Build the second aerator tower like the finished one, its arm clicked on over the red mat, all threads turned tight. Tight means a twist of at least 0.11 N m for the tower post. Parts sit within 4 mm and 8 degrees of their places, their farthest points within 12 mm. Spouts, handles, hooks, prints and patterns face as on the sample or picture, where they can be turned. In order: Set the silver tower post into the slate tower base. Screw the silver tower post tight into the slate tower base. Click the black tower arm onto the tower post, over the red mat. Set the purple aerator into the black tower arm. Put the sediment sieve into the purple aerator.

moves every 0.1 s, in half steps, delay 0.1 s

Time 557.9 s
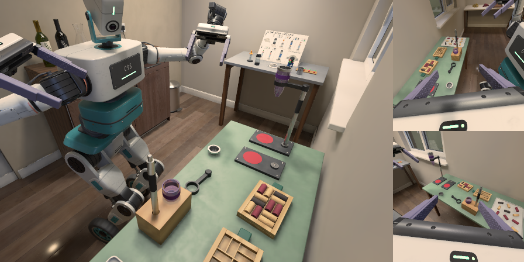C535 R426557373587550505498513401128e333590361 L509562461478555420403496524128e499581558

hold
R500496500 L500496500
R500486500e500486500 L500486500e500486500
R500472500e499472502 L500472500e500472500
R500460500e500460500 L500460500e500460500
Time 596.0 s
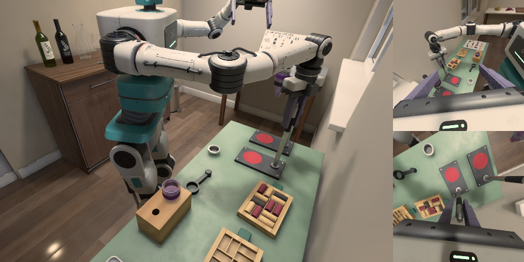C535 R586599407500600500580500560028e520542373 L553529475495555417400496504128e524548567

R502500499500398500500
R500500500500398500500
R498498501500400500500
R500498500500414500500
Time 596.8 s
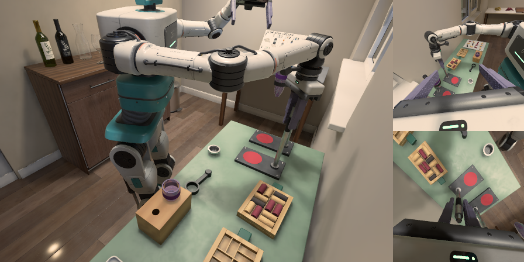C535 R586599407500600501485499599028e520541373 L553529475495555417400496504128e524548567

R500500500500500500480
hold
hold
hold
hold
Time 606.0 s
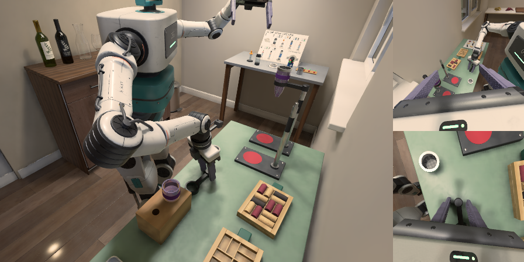C535 R518651396520597514556500417048e465561328 L553529475495555417400496504128e524548567

hold
hold
hold
hold
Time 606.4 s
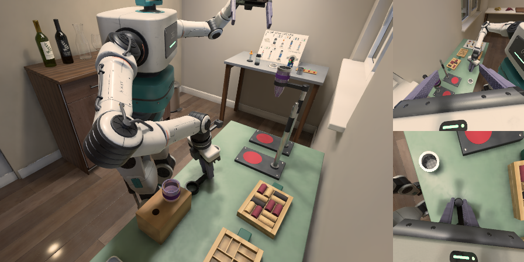C535 R518651395520597514556500417025e465561328 L553529475495555417400496504128e524548567

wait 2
R500494500
R501484502
R505468502
R512454501500502500500
R523438502498508501500
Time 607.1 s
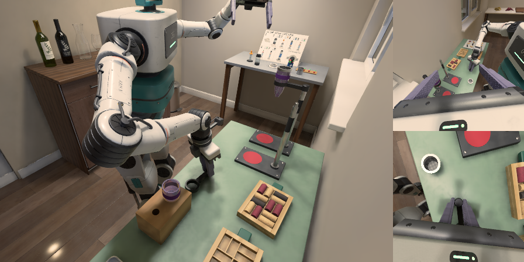C535 R519646396520597514556500417025e465559327 L553529475495555417400496504128e524548567

R534426505499516503500e529482504
R541420506500526504500e543480510
R546422506498532505500
R546426506498536505500
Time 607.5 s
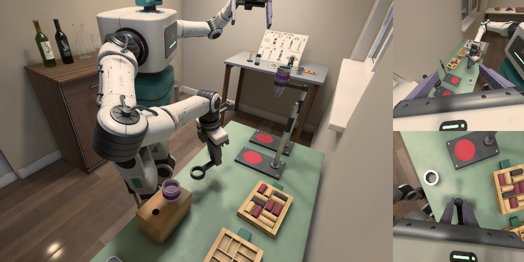C535 R527630397520597510543501410025e473555329 L553529475495555417400496504128e524548567

R546430506500538504500
R546432506499538503500
R546434506498538501500
R548434507498538501500
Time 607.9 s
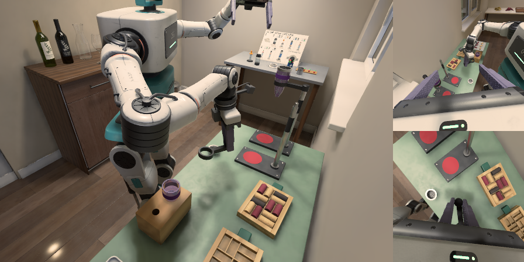C535 R537615398519598504516501401025e484552333 L553529475495555417400496504128e524548567

R549436509498538501500
R551436508498538501500
R553436507498538501500
R553438507497538499500
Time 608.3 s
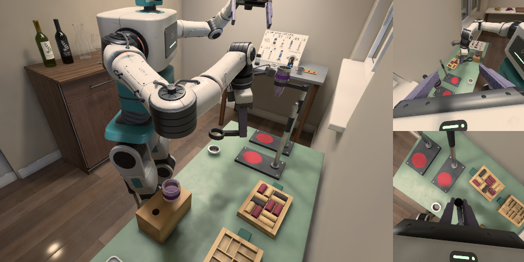C535 R548600400518598498486500401025e496548341 L553529475495555417400496504128e524548567

R554440509497538499500e549460540
R555440511498538496500e544448543
R556440510498538496500e537436542
R559444511498538496500e535436547
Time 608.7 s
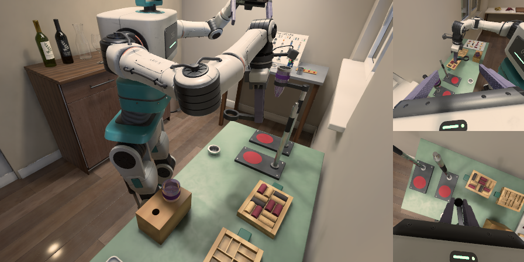C535 R558589401517598492462499408025e504541348 L553529475495555417400496504128e524548567

R562446512497536495500e530436550
R566446512497536495500e529440557
R571446512497534495500
R572454513497526495500
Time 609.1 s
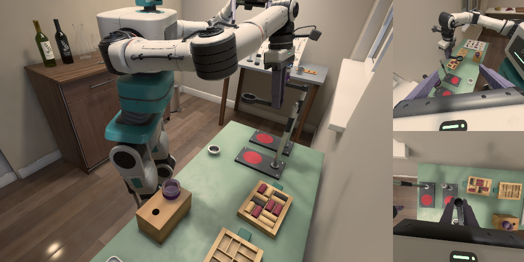C535 R573575404516598485434499425025e513525363 L553529475495555417400496504128e524548567

R568468515500516496500
R550490511500508496500
R530508505
R514514502
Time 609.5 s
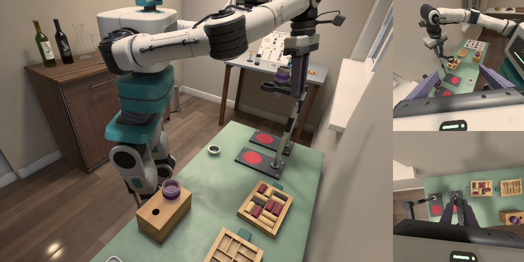C535 R586570407516597482426500433025e518522374 L553529475495555417400496504128e524548567

R504512500
hold
hold
hold
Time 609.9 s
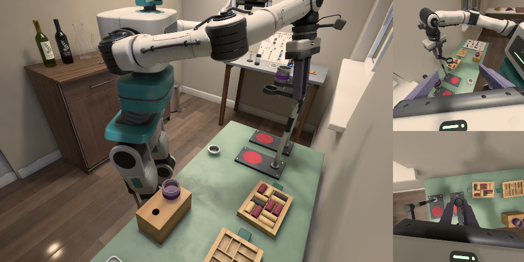C535 R587572407517597482426500432025e518523374 L553529475495555417400496504128e524548567

R499506503
R499512503
R501518502
R500522500
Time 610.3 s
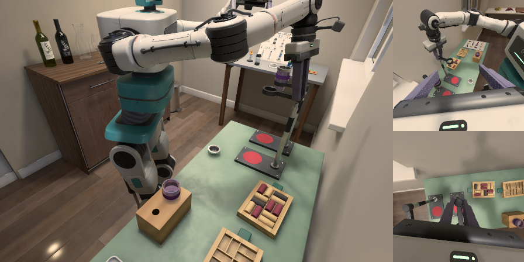C535 R587574407517597482426500432025e518524374 L553529475495555417400496504128e524548567

R500522500
R500520500
R500516500
R500508500
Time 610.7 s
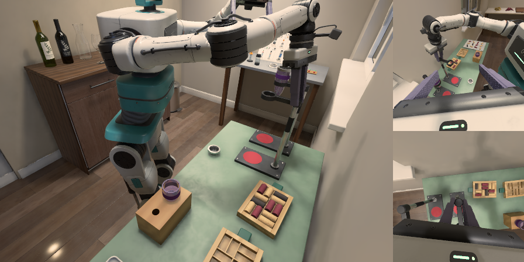C535 R587578407517597482427500432025e518527373 L553529475495555417400496504128e524548567

hold
R500504500
hold
hold
R500500500
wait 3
R500500500500500500511
hold
hold
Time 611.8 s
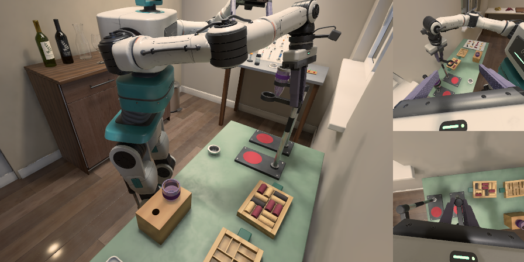C535 R587578408517597482427500432025e518527373 L553529475495555417400496504128e524548567

hold
hold
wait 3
R500500500502500504500
R500496500505500506500
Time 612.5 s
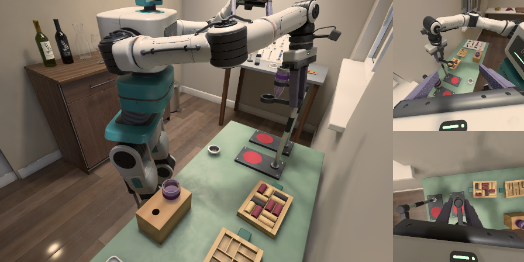C535 R587578407517597482426500432036e518527373 L553529475495555417400496504128e524548567

R500490500512500510500
R498482501516500514500
R498480501518500518500
R501480502517500516500
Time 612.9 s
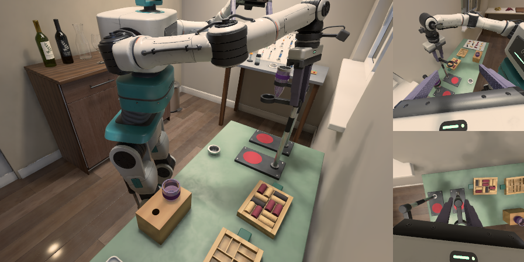C535 R587576408507599492426500432036e519526376 L553529475495555417400496504128e524548567

R500486500513500512500
R500492500507500505500
hold
R500500500500500500500
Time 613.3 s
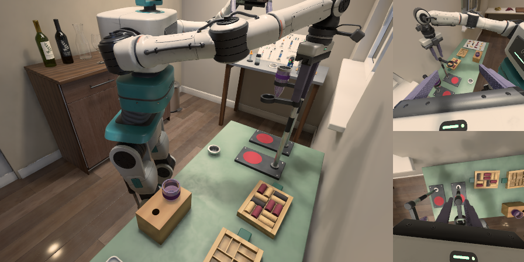C535 R587573408500600500426500432036e520525379 L553529475495555417400496504128e524548567

R500500500500500500464
hold
hold
hold
hold
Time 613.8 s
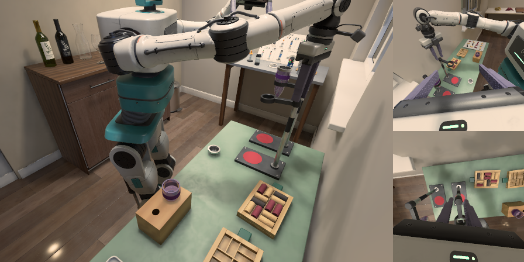C535 R587573408500600500426500432012e520525379 L553529475495555417400496504128e524548567

hold
R500502500
R500508500
R500512500
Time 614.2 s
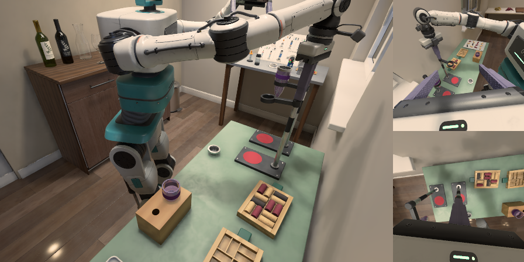C535 R587573408500600500426500432000e520526378 L553529475495555417400496504128e524548567

R500512500
R500510500
R500512500500498500500
R500512500499496503500
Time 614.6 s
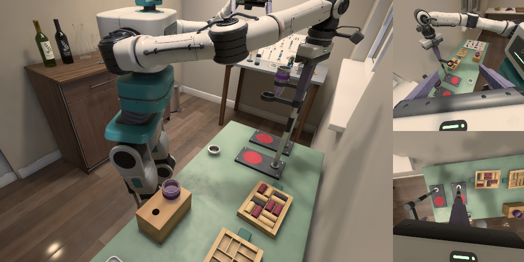C535 R587574408501600500426501432000e520526378 L553529475495555417400496504128e524548567

R500518500
R502524499
R502532499
R502538499
